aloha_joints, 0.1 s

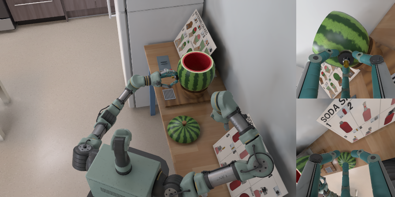R joints 142 58 -102 111 -120 132 34, 418 -338 1110, 32 -11 -94, -80 50 -33, 33, tips 0 -25 146, 21 12 146, -21 12 146. L joints 61 13 -31 60 -91 50 168, 749 5 972, 52 -86 0, -75 -45 -49, 41, tips 0 28 147, 28 -11 147, -24 -14 147. Torso joints 226. Base. Camera -492 -344 2286, 60 25 -76, 36 -93 -3
[1.057, 0.227, -0.539, 1.043, -1.592, 0.881, 2.941, 0.29, 0.000, 0.028, 0.147, 0.028, -0.011, 0.147, -0.024, -0.014, 0.147, 2.479, 1.011, -1.777, 1.931, -2.099, 2.299, 0.588, 0.23, 0.000, -0.025, 0.146, 0.021, 0.012, 0.146, -0.021, 0.012, 0.146, 0.226, 0.000, 0.000, 0.000]

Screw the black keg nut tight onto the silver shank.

[1.039, 0.175, -0.428, 1.026, -1.717, 0.958, 3.019, 0.26, 0.000, 0.028, 0.146, 0.022, -0.013, 0.147, -0.023, -0.013, 0.147, 2.479, 1.011, -1.778, 1.929, -2.099, 2.299, 0.586, 0.23, 0.000, -0.024, 0.146, 0.021, 0.012, 0.146, -0.022, 0.012, 0.146, 0.226, 0.000, 0.000, 0.000]
